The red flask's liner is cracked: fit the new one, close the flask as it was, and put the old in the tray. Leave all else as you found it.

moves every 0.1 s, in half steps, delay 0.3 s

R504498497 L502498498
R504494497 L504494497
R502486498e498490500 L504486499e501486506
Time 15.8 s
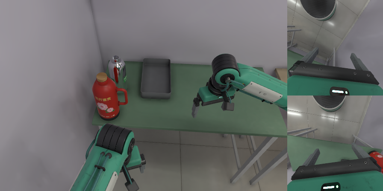C550 R561668372500600500403500474110e644653359 L483670314500600500404500473110e457617224

R502474498e498478500 L504474499e501474506
R502464500e498468500 L502464498e501464504
R504456499e498460500 L502454498e501460504
R504448497e496456499 L504448497e501456504
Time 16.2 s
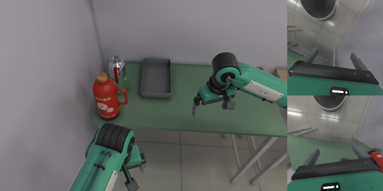C550 R561666372500600500403500474110e644652359 L483668314500600500404500473110e457616224

R504452497e496458499 L504450497e501456506
R502458498e498460500 L502456500e501458506
R502458500e498460500 L502458500e501458506
R502458500e498462500 L502458498e501458504
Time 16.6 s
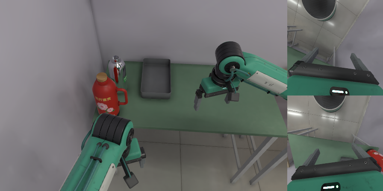C550 R562656372500600500403500474110e644643359 L483658314500600500404500473110e458608224

R504456497e498460500 L504456497e501458504
R504458497e498460500 L504456497e501458506
R504458497e498460500 L504456497e501458506
R502458500e498462500 L502458500e501458506
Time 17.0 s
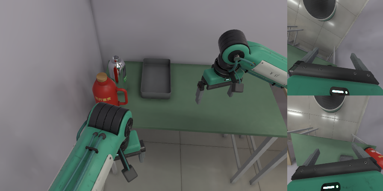C550 R561647372500600500403500474110e644634359 L483648314500600500404500473110e458598224

R502458500e498462500 L502458500e499458506
R504458497e498460500 L504458497e499458506
R504458497e500460500 L504458497e501458504
R504458497e498462500 L504458497e501460506
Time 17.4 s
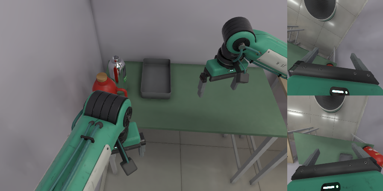C550 R561637372500600500403500474110e644624359 L483639314500600500404500473110e458589224

R504460497e498464500 L504460497e499460506
R502464498e498464502 L502462500e499460506
R502470500e500468502 L502470500e497462507
R504480499e500480502 L504480497e499474506
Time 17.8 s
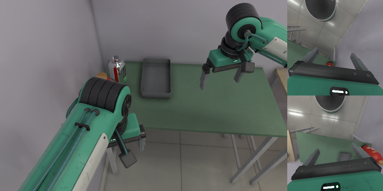C550 R562628372500600500403500474110e644615359 L483630314500600500404500473110e458580224

Le499488504
hold
hold
hold
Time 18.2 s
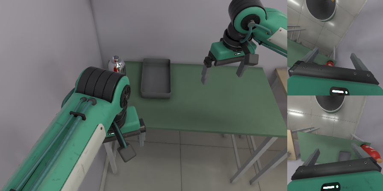C550 R561623372500600500403500474110e644608359 L483625314500600500404500473110e457573224

B502499503
B508496510
B517492520
B525488529
B532485538
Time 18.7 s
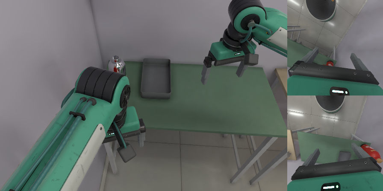C550 R561623372500600500403500474110e644608360 L483625314500600500404500473110e457572224

R502500502 B539483546
B545480553
B550478559
B553477564
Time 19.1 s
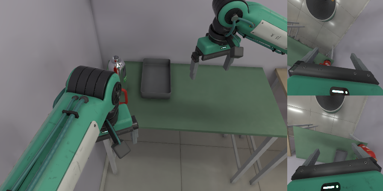C550 R551623380500600500406500466110e635608375 L478625315500600500406500465110e460572224

B556477566
B557476567
B557476567
B556476567
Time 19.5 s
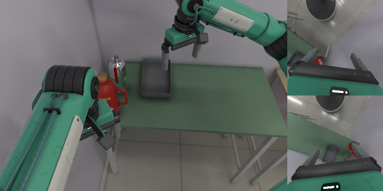C550 R528623393500600500414500449110e611608403 L468625316500600500414500448110e467572223

B552478562
B549479558
B544481552
B538483545
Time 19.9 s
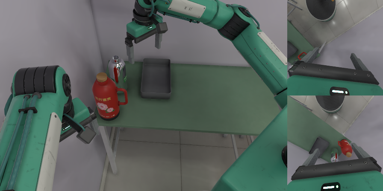C550 R498623403500600500426500433110e578608429 L455625315500600500427500432110e474572223

B530486537
B523489528
L506496497 B515493518
B507497508
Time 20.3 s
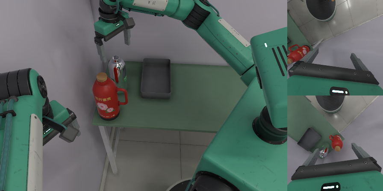C550 R474623406500600500438500422110e548608445 L446625312500600500439500421110e479572224

hold
hold
hold
hold
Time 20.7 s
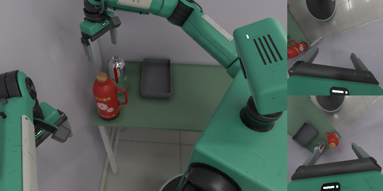C550 R465623406500600500443500418110e537608450 L442625311500600500444500417110e481573225

hold
L502498500
L503498493
L502498486502502500500
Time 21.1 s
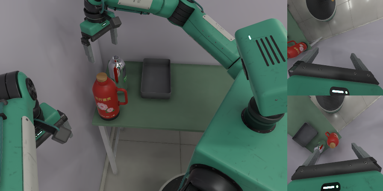C550 R465623406500600500443500418110e537608450 L443625311500600500444500417110e481572226

L499498478504504499500e503510483
L498502472504504499500e509512478
L497504466504506499500e508520472
L496506462504508499500e507526467
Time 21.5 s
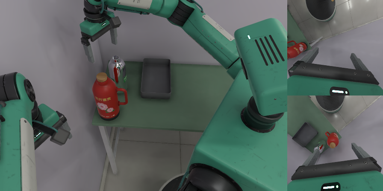C550 R465623406500600500443500418110e537608450 L442625309500600500443500418110e481574224

L497508458506508499500e508532462
L497512454508510499500e510540458
L499516454508514499500e509546456
L501522453510516498500e507552456
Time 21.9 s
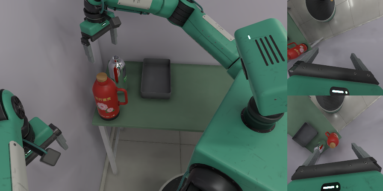C550 R465623406500600500443500418110e537608450 L441626302501600504439504421110e483578217

L501528457512520498500e505558457
L502534463512522498500e500564462
L506538471512526496500e493572467
L509542478512530498500e489576471
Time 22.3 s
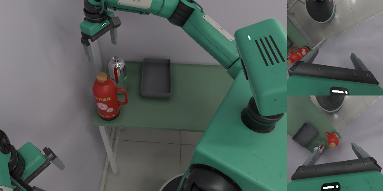C550 R465623406500600500443500418110e537608450 L440631291503599511432510428110e486590206

L510546488514534498500e486580476
L512548500514538500500e477584485
L514548512514542500500e471582494
L518548524514546502500e464584504
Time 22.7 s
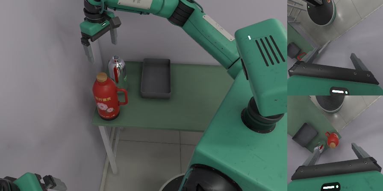C550 R465623406500600500443500418110e537608450 L440640284508598520419518444110e485606197

R504498501 L519546533515548504500e455588513
L521540545513550506500e447584526
L522534553513554508500e441576538
Re498502498 L525530559511556508500e438568546
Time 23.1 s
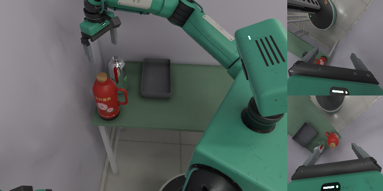C550 R465623406500600500443500418110e537608450 L442651287516595527406523476110e480625195

L528524564512558510500e437556552
L533518572510562515500e431546565
L535512569508560515500e437532564
L534506563506558515500e441520566
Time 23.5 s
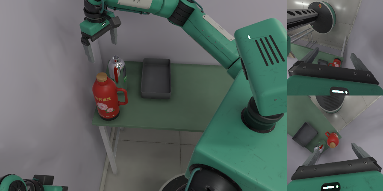C550 R465623406500600500443500418110e537608450 L447660298524593529403519517110e469640202

L536504561505558517500e443508574
L535500557503556518500e447498573
L533498554501554518500e452486570
L532496548501552518500e458482569
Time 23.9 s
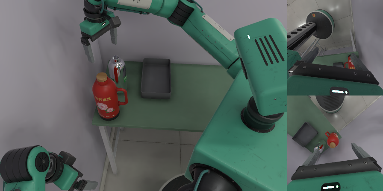C550 R465623406500600500443500418110e537608450 L453663313526594523421507560110e455648216

L533494541499548518500e463478564
L530494536497544519500e469470560
L527494532497540517500e472470555
L522494527496536515500e480472552
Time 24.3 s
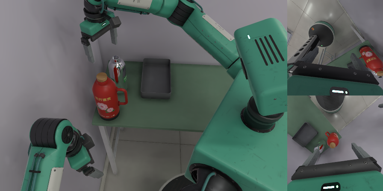C550 R465623406500600500443500418110e537608450 L460663325520597514453497588110e444645232

L520494521496532515500e485470545
L517494518496528513500e488470542
L516496514496522511500e491476534
L512496512496518511500e492480528
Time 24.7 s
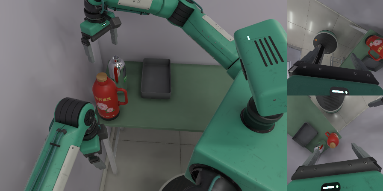C550 R465623406500600500443500418110e537608450 L466662333511599506483496599110e438639245

L509496509497514507500e495486521
L507496505499508504500
hold
L504498501500502500500
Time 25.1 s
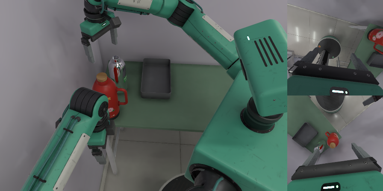C550 R465623406500600500443500418110e537609449 L468662336502600501502499600110e436633252

hold
hold
hold
hold
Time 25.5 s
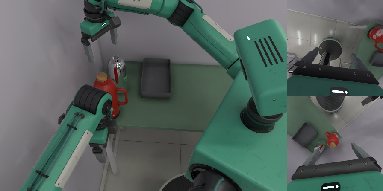C550 R465623406500600500443500418110e537608449 L469661337500600500506500600110e436631254

L504498499
L506496499
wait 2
L504498501
hold
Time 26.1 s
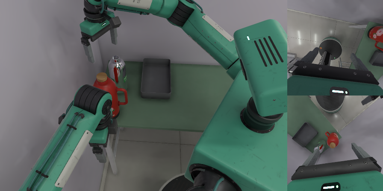C550 R465623406500600500443500418110e537608449 L469661336501600500506500600110e436631254

R503504504500504500460e500498502 L504498501500504502465
R496522511500510500500e509494509 L504498499500518502500e502486498
R489542522500516500500e516492514 L504498499500528500500e505484495
R483564535500520500500e523490515 L502498502500532500500
R479580544500520500500e521496515 L502498502500532500500
R475586548500518502500e509520517 L502498502500532500500
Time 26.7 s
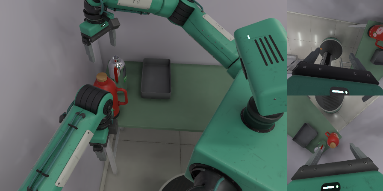C550 R465625407500600500440500420087e538607450 L469661336500600500513500599089e436630253

R475588546498518502500e499538516 L502498500500532500500
R477586544498520502500e492546513 L502500500500532500500
R480576540500520502500 L504498499500532500500
R486554528500518500500 L504498499500530502500
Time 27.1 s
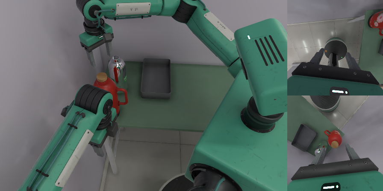C550 R459642416500600500429501430070e541608454 L469661337500600500537500593075e436630253

R493532517500516500500 L504498499500526502500
R497514507 L504498499500514500500
hold
hold
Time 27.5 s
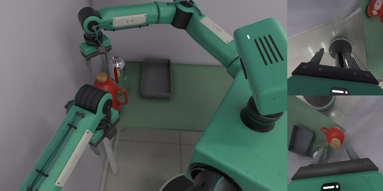C550 R454659424500600500419500441070e541616456 L469661337500600500558500581075e436631254

R504498501
hold
hold
R506496499
hold
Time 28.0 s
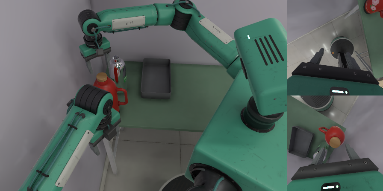C550 R454661425500600500417500444070e541617457 L469661336500600500563500578075e436631254

hold
hold
R504514501500500500496
R504532499
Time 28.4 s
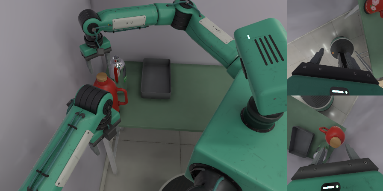C550 R454661425500600500417500444070e541617457 L469661336500600500563500578075e436631254

R504546499
R502550500
R502542500
R504528499
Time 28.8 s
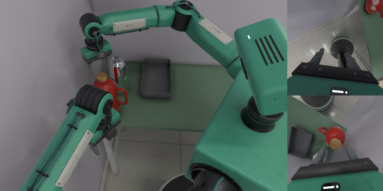C550 R454666425500600500417500444066e541619457 L469661336500600500563500578075e436631254

R504512499
hold
hold
R502498502500500500468
